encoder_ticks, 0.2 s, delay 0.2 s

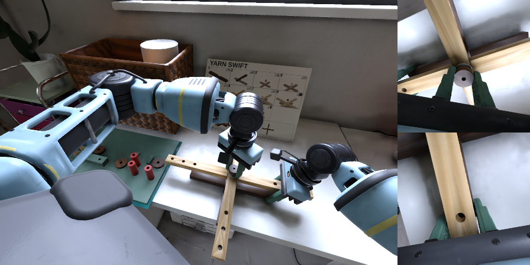R joints 102 7 -79 66 86 -78 -57, 555 48 18, -13 33 -93, 93 37 0, 35. L joints 118 38 -91 104 86 -87 -124, 508 165 88, 0 0 -100, 18 98 0, 29. Torso joints 335. Base. Head 39 41. Camera 202 54 508, 58 48 -66, 64 -77 0
3210,2128,1153,2800,3025,1161,1403,35,3388,2483,1015,3234,3026,1055,636,29,335,0,0,2048,2497,2519

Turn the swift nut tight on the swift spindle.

3210,2127,1153,2800,3025,1161,1405,26,3387,2481,1016,3228,3029,1054,579,1,335,0,0,2048,2496,2519
